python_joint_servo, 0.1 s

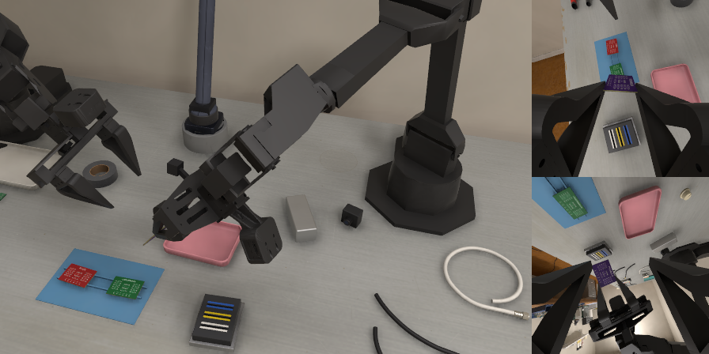R joints 50 23 79 34 51 -41, 357 15 167, -2 65 -76, -97 18 18, 66. L joints 34 14 95 39 54 87, 403 109 152, 1 -62 -78, -95 24 -20, 34. Camera 811 354 626, -74 -20 -64, -26 97 1
right.servo_j([0.864, 0.393, 1.381, 0.595, 0.895, -0.721])
right.gripper.move(0.066)
left.servo_j([0.600, 0.239, 1.652, 0.682, 0.944, 1.527])
left.gripper.move(0.034)

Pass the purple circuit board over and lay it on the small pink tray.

right.servo_j([0.845, 0.395, 1.406, 0.733, 0.825, -1.001])
left.servo_j([0.600, 0.212, 1.716, 0.853, 0.893, 1.604])
left.gripper.move(0.024)
